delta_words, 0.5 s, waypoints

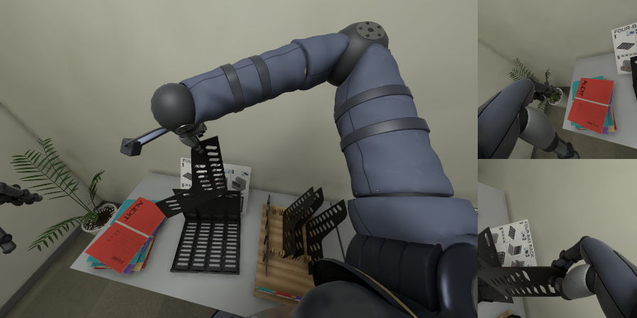R -116 296 362, 25 94 22, -53 -6 85, 0, tips 15 40 123, 23 52 125, 6 51 125, -10 43 56, -22 41 51. L -461 327 159, 0 100 0, 44 0 -90, 96, tips 15 12 123, 21 -106 124, 4 -106 125, -12 -107 122, -28 -104 102. Base. Head -26 43. Camera 1654, 0 68 73, 100 0 0

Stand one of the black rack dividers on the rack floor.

R right 1 tipaway 0t503534481i497483492m498484491r500499500l500500500 L right 1 away 1 tipaway 0 B500500594
